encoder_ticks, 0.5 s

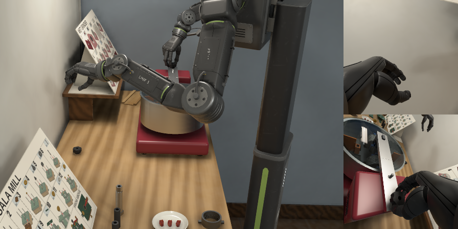R joints 61 74 -92 117 91 -37 -39, 382 -225 247, -1 -3 -100, 30 95 -3, 24, tips 12 23 104, 21 60 105, 6 59 105, -8 34 52, -17 33 46. L joints -14 39 0 121 3 -34 36, 500 310 304, 58 0 -82, -82 0 -58, 22, tips 12 -22 104, 18 -57 106, 3 -57 106, -11 -58 102, -23 -59 92. Torso joints 924. Base. Camera -276 1420 795, 34 -85 -40, -92 -39 5
2744,2885,996,3383,3079,1626,1607,24,12,23,104,21,60,105,6,59,105,-8,34,52,-17,33,46,1884,2490,2043,3426,2081,1664,2460,22,12,-22,104,18,-57,106,3,-57,106,-11,-58,102,-23,-59,92,924,0,0,2048

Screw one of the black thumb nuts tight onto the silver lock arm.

2549,2872,1109,3575,2254,1396,2848,8,17,55,90,18,42,100,4,43,99,-8,34,48,-18,33,44,1886,2490,2042,3425,2081,1663,2460,22,13,-22,104,18,-56,106,3,-57,106,-11,-58,102,-23,-59,92,924,0,0,2048
